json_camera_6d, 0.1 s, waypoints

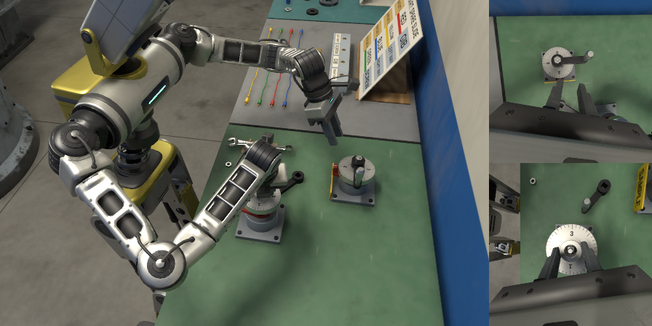R 42 71 1039, 2 39 92, 100 -7 1, 40. L 233 -68 1058, 40 77 49, -48 63 -61, 28. Base. Camera 1780, -4 -70 -71
{"right": {"position": [0.042, 0.071, 1.039], "rotation": [-0.069, -0.918, 0.392, 0.997, -0.070, 0.011], "gripper": 0.040}, "left": {"position": [0.233, -0.068, 1.058], "rotation": [0.779, -0.011, -0.627, -0.480, 0.633, -0.607], "gripper": 0.028}, "base": [0.000, 0.000, 0.000]}

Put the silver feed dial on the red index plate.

{"right": {"position": [0.042, 0.083, 1.051], "rotation": [-0.054, -0.923, 0.380, 0.998, -0.062, -0.007], "gripper": 0.001}, "left": {"position": [0.233, -0.069, 1.058], "rotation": [0.775, -0.010, -0.632, -0.484, 0.633, -0.604], "gripper": 0.028}, "base": [0.000, 0.000, 0.000]}
